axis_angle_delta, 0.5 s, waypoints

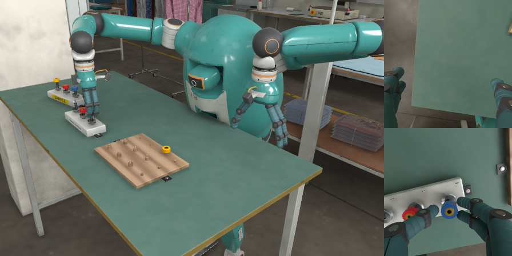R 505 -208 79, 0 1 -100, 32 95 0, 27, tips 0 -22 145, 12 22 147, -12 21 147. L 352 361 139, 0 0 -100, 0 -100 0, 126, tips 0 75 145, 12 -74 147, -12 -74 147. Camera 1068 763 531, -67 -60 -43, -67 74 2

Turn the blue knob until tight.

right position: 0.2 0.0 0.0; rotation: 0.00 -0.01 1.00 63.7; gripper: 2.6; thumb: 0.0 0.0 0.0; index: 0.0 0.0 0.0; middle: 0.0 -0.1 0.0
left position: 0.0 0.0 0.1
